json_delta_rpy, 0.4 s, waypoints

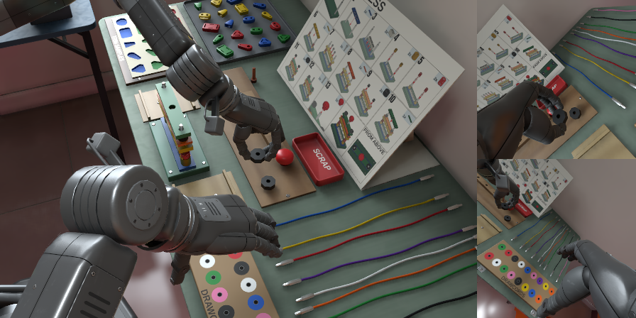R 438 -256 246, 0 0 -100, 97 25 0, 96, tips 15 -12 123, 21 106 124, 4 106 125, -13 107 122, -28 104 102. L 581 27 96, 1 0 -100, -99 12 -1, 22, tips 14 -28 124, 24 -65 126, 6 -64 125, -10 -40 59, -21 -40 53. Camera 377 -574 784, 18 64 -74, 96 -28 -1

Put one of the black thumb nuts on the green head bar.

{"right": {"position": {"x": 0.2, "y": -0.2, "z": -0.1}, "rotation": {"roll": -0.1, "pitch": 0.0, "yaw": 0.0}}, "left": {"position": {"x": -72.3, "y": 45.6, "z": 52.2}, "rotation": {"roll": 0.3, "pitch": 0.2, "yaw": -8.4}, "grip": 0.07, "thumb": {"thumb_x": 3.8, "thumb_y": -22.9, "thumb_z": -7.0}, "index": {"index_x": -2.1, "index_y": 12.9, "index_z": -3.8}, "middle": {"middle_x": -0.5, "middle_y": 8.8, "middle_z": -3.0}, "ring": {"ring_x": 0.0, "ring_y": -1.5, "ring_z": -2.9}, "little": {"little_x": 0.1, "little_y": -0.8, "little_z": -1.3}}}
